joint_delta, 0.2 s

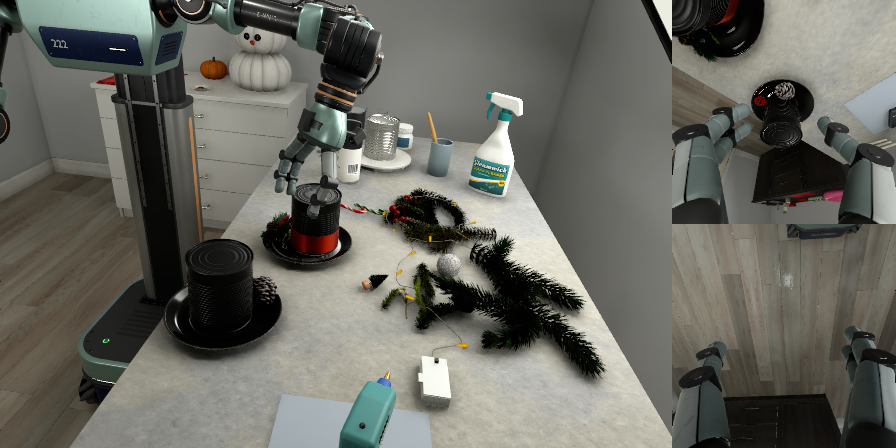R joints 25 0 82 0 -107 -90, 544 -237 -7, 0 0 -100, 0 100 0, 126, tips 0 -75 146, 12 74 147, -12 74 147. L joints 4 82 86 98 -82 -145, 470 549 195, 22 -26 -94, 76 65 1, 75, tips 0 47 146, 12 -45 147, -12 -45 146. Torso joints 692. Camera 1108 673 505, -87 -9 -48, -13 99 7

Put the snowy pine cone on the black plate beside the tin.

R500500500499500500500 L487523498527510494501t500500500i500500500m500500500
